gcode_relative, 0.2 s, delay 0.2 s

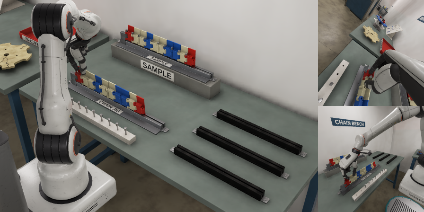R 496 426 128, 12 -3 -99, 11 99 -2, 14, tips 21 41 177, 22 90 178, 9 64 94, -14 57 84, -31 57 77. Base. Camera -471 -874 1097, 60 53 -60, 65 -76 -2

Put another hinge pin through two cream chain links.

G91 G1 X-32.1 Y-20.5 Z-17.4 A0.7 B0.3 C0.0 S21.8
M100 (middle) -0.5 0.2 0.9
M100 (ring) 0.3 -0.4 2.6
M100 (little) 0.2 -0.1 0.9
